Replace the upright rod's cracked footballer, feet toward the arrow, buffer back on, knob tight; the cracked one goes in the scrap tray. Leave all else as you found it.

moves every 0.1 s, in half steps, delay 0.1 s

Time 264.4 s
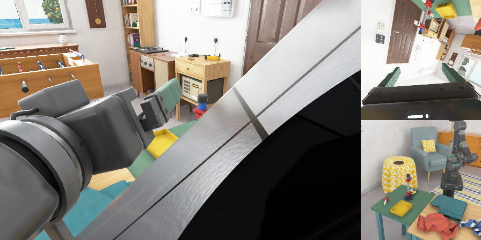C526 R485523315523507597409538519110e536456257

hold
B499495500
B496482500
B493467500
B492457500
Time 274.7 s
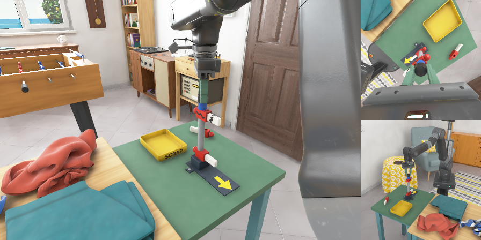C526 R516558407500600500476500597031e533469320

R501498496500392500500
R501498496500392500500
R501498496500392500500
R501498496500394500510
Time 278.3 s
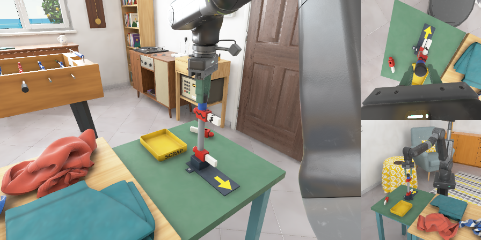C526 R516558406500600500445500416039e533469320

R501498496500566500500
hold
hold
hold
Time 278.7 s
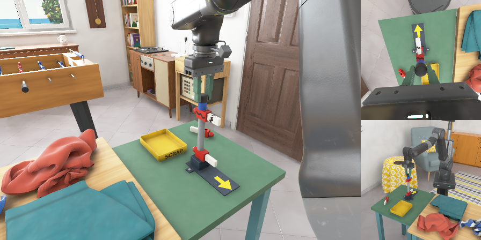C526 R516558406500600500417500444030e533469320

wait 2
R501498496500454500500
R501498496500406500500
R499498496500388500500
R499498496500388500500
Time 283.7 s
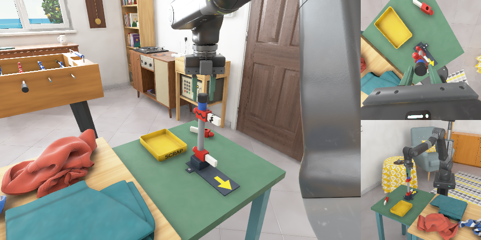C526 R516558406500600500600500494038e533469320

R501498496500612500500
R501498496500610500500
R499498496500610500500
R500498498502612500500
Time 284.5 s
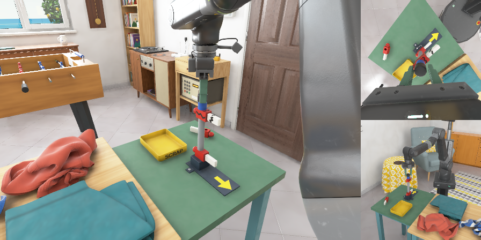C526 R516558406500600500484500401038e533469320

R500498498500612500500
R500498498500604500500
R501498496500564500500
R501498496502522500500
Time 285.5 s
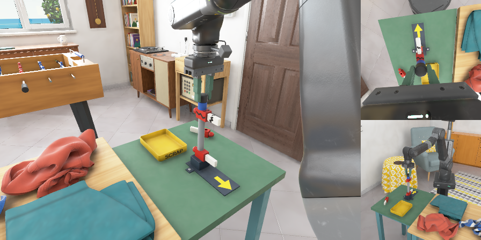C526 R516558406500600500417500444030e533469320

R501498496500388500500
R499498496500388500500
R499498496500388500500
R499498496500388500500
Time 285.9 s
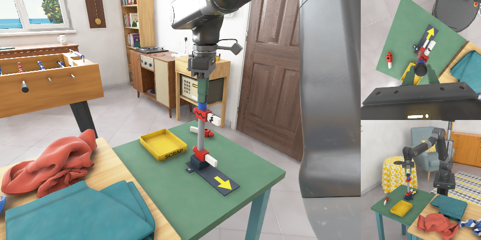C526 R516558406500600500478500402030e533469320

R499498496500388500500
R499498496500388500500
R499498496500386500500
R499498494500386500500
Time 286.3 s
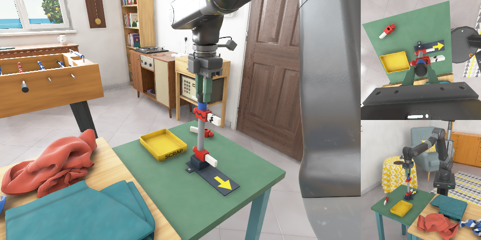C526 R516558407500600500557500418030e533469320

R499498494500388500500
R501498494500388500500
R501498494500386500500
R501498494500388500500
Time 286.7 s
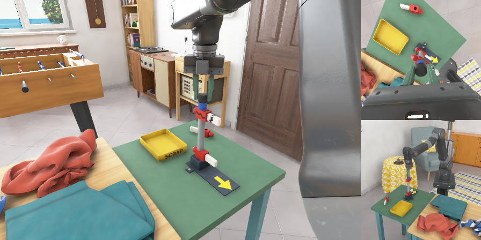C526 R516558407500600500599500487030e533469320

R501498494500388500500
R501498494500388500500
R501498494500388500500
R501498494500386500500
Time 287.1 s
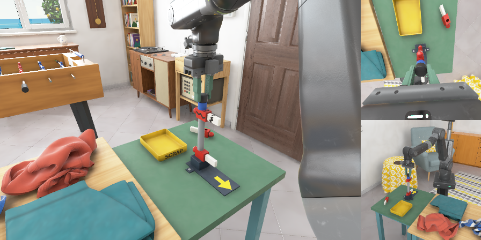C526 R516558407500600500576500565030e533469320

R501498494500386500500
R501498494500388500500
R501498494500388500500
R501498494500388500500
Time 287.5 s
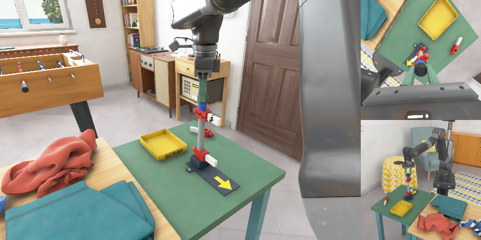C526 R516558407500600500503500600030e533469320

R501498496500388500500
R501498496500386500500
R501498496500386500500
R501498496500388500510
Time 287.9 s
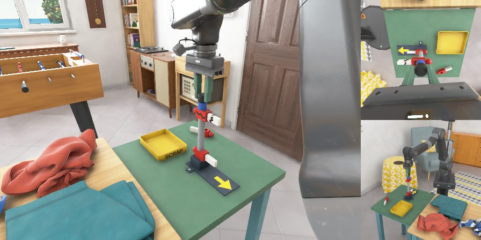C526 R516558406500600500427500569030e533469320

R501498496500388500508
R501498496500396500500
R501498496500436500500
R501498496500486500500
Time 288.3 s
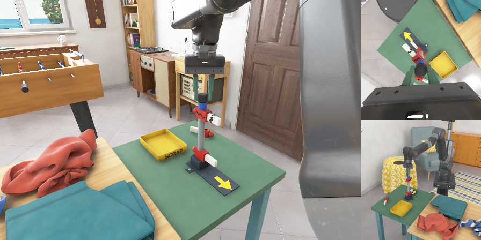C526 R516558406500600500400500494030e533469320

R500498498500544500500
R500498498500590500500
R501498496500608500500
R501498496500610500500
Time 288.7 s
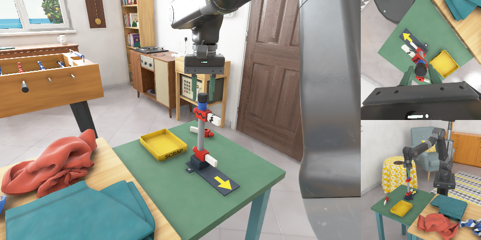C526 R516558406500600500402500518038e533469320

R500498498500612500500
R500498498500612500500
R501498496500610500500
R501498496500610500500
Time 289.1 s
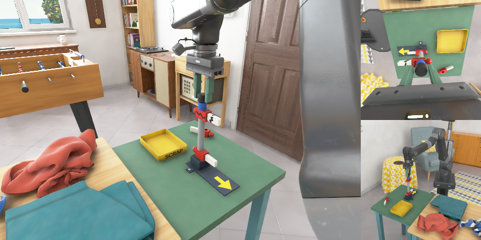C526 R516558406500600500447500585038e533469320

R500498498500612500500
R500498498500612500500
R500498498500612500500
R501498496500610500500
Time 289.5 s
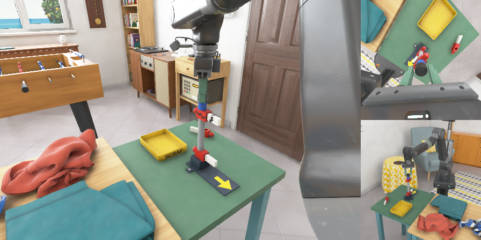C526 R516558406500600500528500596038e533469320

R501498496500610500500
R501498496500612500500
R500498498500612500500
R498498498500610500500
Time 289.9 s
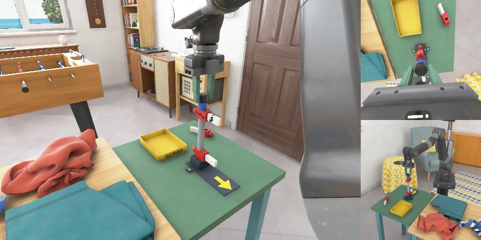C526 R516558406500600500590500544038e533469320

R498498498500610500500
R501498496500612500500
R501498496500612500500
R501498496500610500500
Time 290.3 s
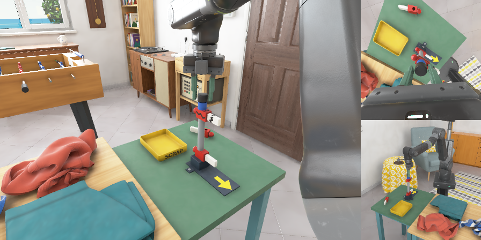C526 R516558406500600500593500463038e533469320

R500498498500610500500
R500498498500612500500
R500498498500612500500
R501498496500610500500
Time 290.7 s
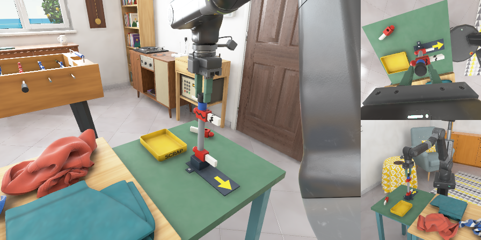C526 R516558406500600500535499406038e533469320

R501498496502610500500
R501498496502612500462
R501498496500612500500
R500498498500604500500
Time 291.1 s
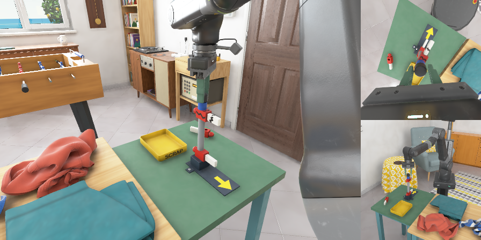C526 R516558406500600500454500411038e533469320

R500498498500564500500
R499498496500522500500
hold
hold
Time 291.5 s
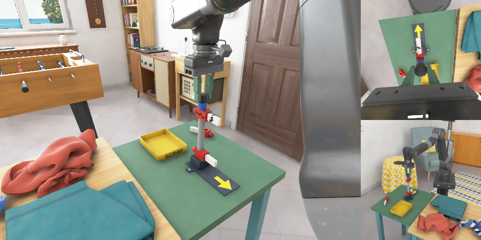C526 R516558406500600500417500444030e533469320

hold
hold
R501498496500454500500
R501498496500408500500
R499498496500388500500
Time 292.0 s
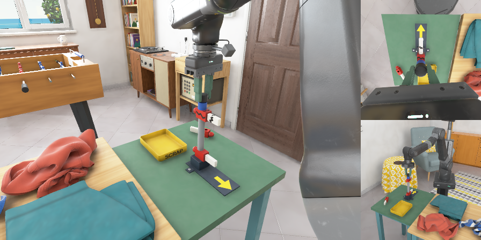C526 R516558406500600500432500427030e533469320

R499498496500386500500
R499498496500386500500
R499498496500386500500
R499498496500386500500
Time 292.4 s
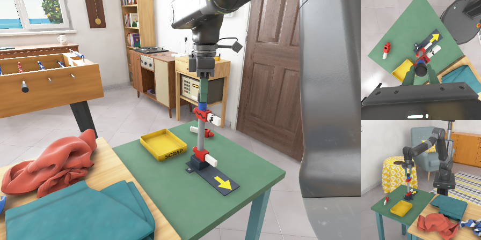C526 R516558407500600500509500400030e533469320

R499498496500386500500
R499498494500386500500
R499498494500386500500
R499498494500388500500
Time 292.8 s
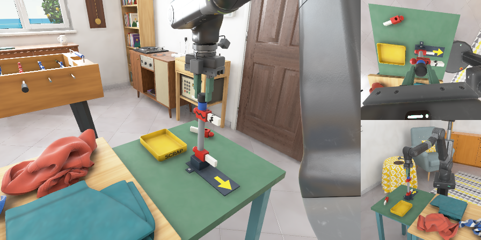C526 R516558407500600500580500440030e533469320

R499498494500388500500
R499498494500386500500
R499498494498386500500
R501498494498386500500
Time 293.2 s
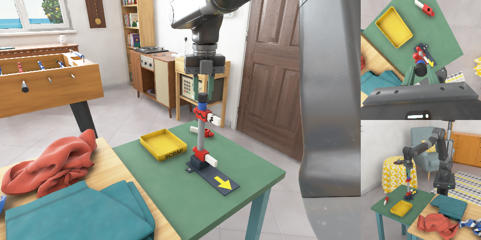C526 R516558407500600500598500518030e533469320

R501498494500386500500
R501498494500386500500
R501498494498386500500
R501498494500386500500
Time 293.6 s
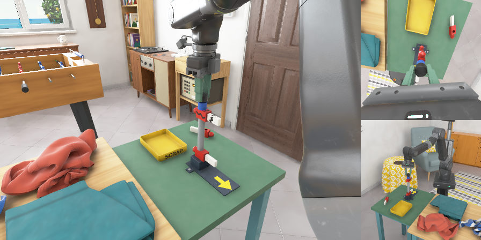C526 R516558407500600500552500585030e533469320

R501498494500386500500
R501498494500388500500
R503498494500388500500
R503498496500386500500
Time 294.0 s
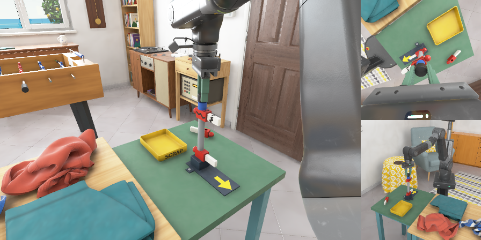C526 R516558406500600500472500596030e533469320

R503498496500386500500
R501498496500388500500
R501498496500388500510
R501498496500388500508
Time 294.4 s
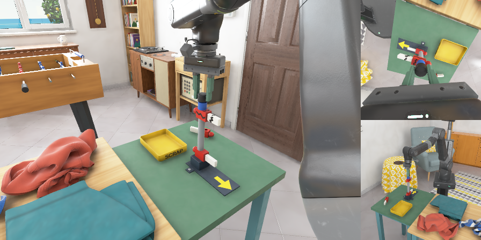C526 R516558406500600500410500543030e533469320

R501498496500396500500
R501498496500436500500
R500498498502486500500
R500498498502544500500
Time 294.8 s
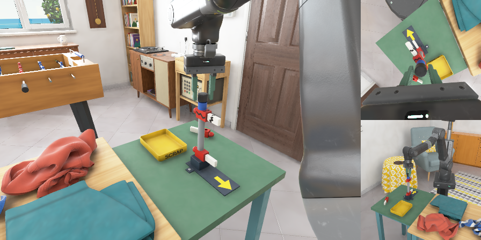C526 R516558406500600500401500485038e533469320

R501498496500588500500
R501498496500608500500
R500498498500612500500
R500498498500612500500
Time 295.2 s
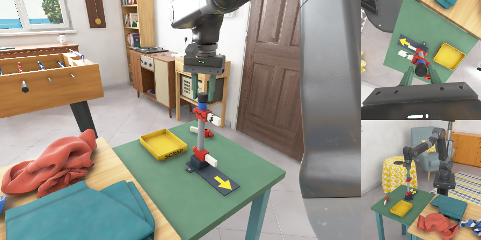C526 R516558406500600500412500547038e533469320

R500498498500610500500
R501498496500610500500
R501498496500612500500
R500498498500612500500
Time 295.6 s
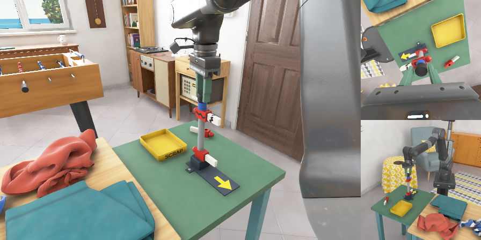C526 R516558406500600500476500597038e533469320

R500498498500610500500
R501498496500610500500
R501498496500612500500
R500498498500612500500
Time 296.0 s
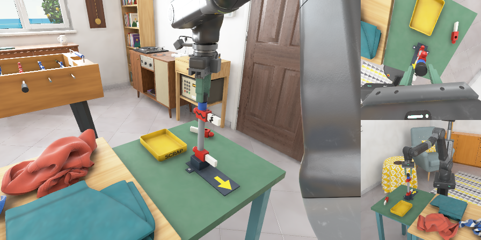C526 R516558406500600500556500583038e533469320

R500498498500612500500
R501498496500610500500
R501498496500610500500
R498498498500612500500
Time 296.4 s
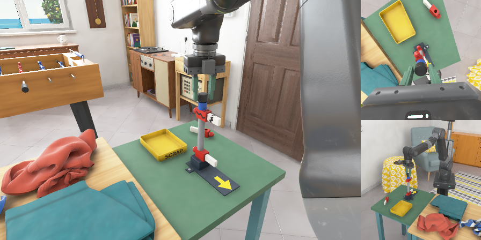C526 R516558406500600500599500515038e533469320

R498498498500612500500
R501498496500610500500
R501498496500610500500
R501498496500612500500
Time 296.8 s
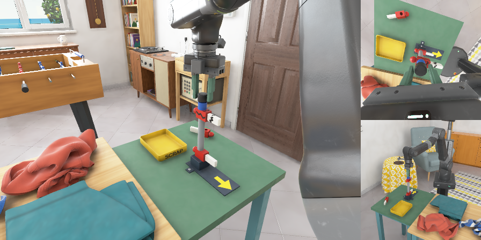C526 R516558406500600500577500437038e533469320

R500498498500612500500
R500498498502612500500
R500498498502610500462
R501498496500610500500
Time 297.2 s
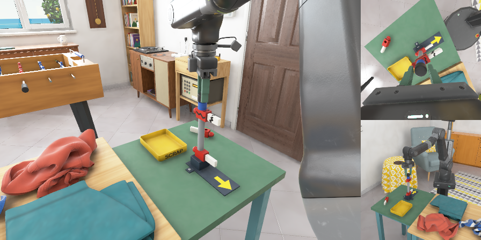C526 R516558406500600500504500400038e533469320

R501498496500604500500
R500498498500566500500
hold
hold
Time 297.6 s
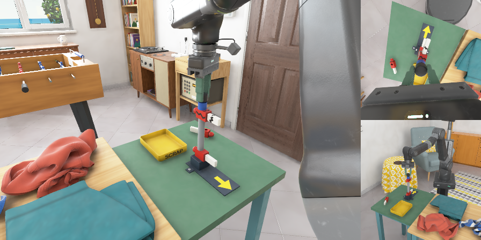C526 R516558406500600500447500415031e533469320

R501498496500500500500
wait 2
R501498496500454500500
R501496496500406500500
R501496496500390500500
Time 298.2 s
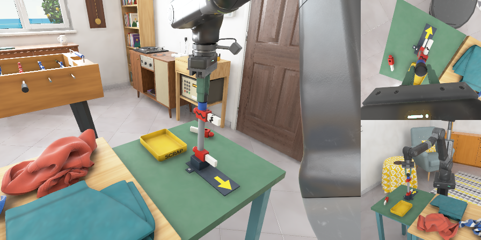C526 R516558406500600500468500405031e533469320

R501496496500390500500
R501496496500388500500
R501496496500388500500
R501496496500388500500
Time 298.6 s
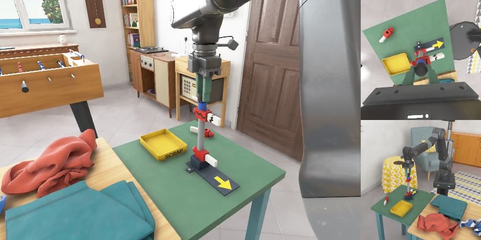C526 R516558407500600500558500418031e533469320

R501496496500388500500
R501496496500388500500
R501496494500390500500
R501496494500390500500
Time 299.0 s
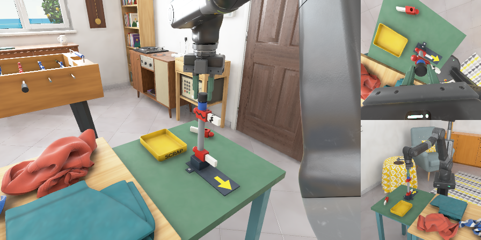C526 R516558407500600500597500478031e533469320

R501494494500388500500
R501494494500388500500
R501494494500388500500
R501494494500388500500
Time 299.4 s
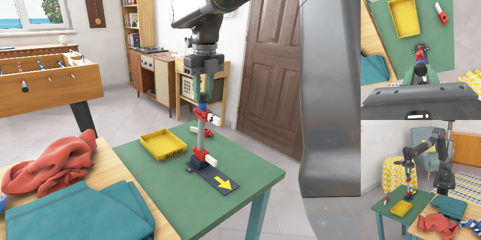C526 R516557407500600500582500557031e533469320

R501494494500388500500
R501494496500388500500
R501494496498390500500
R501494496500390500500
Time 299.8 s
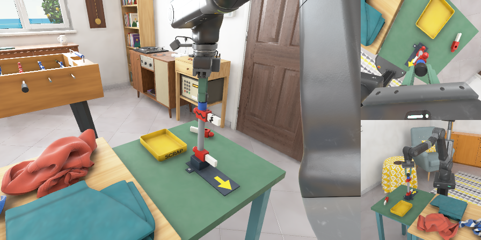C526 R516557407500600500512500599031e533469320

R501494496500388500500
R501494496500388500500
R501492496500388500500
R501492496500388500500
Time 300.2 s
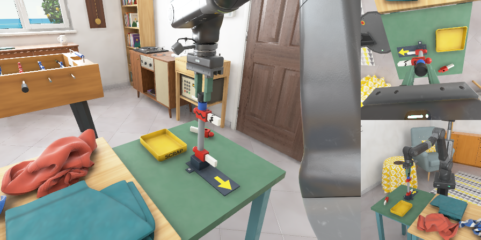C526 R516557406500600500435500576031e533469320

R501496496500388500500
R501500496500390500500
R501500496500396500500
R501498496500434500500
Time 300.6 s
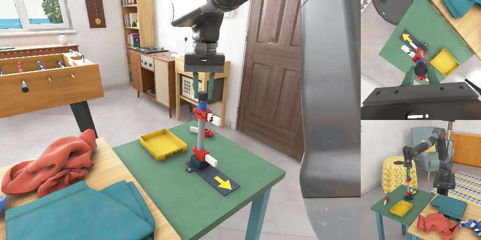C526 R516557406500600500400500503031e533469320

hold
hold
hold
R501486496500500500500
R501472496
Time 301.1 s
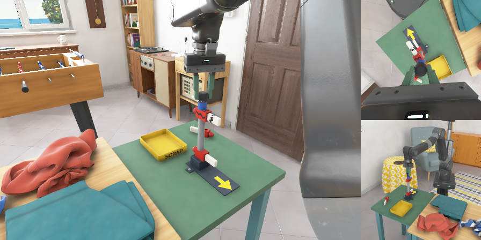C526 R516557406500600500401500484031e533469320

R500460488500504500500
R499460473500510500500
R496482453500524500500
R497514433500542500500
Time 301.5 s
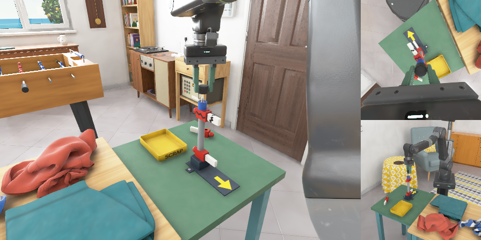C526 R516550404500600500401500487032e534467316

R495550422500558500500
R496578420500568500500
R498600431500574500500
R497610445500576500500
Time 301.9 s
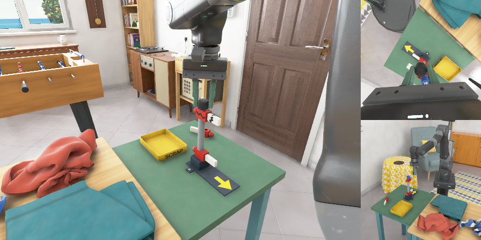C526 R515560389500600500404500527031e536463307

R498616455500576500500
R499618461500576500500
R498618465500576500500
R498618467500572500500
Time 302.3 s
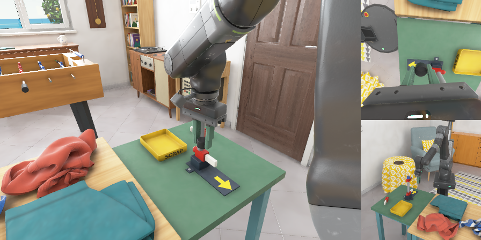C526 R515585378500600500434500575031e532465311

R499614473500562500500
R499606480502548500500
R500584488502526500500
R501560494
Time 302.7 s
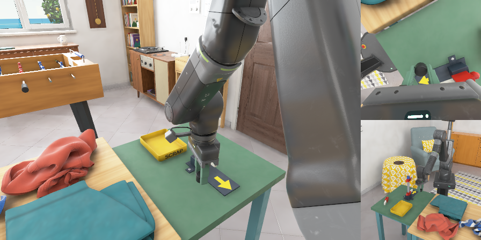C526 R514610373500600500475500597031e523473324

R503538496
R500524498
R500510498500500500500
hold
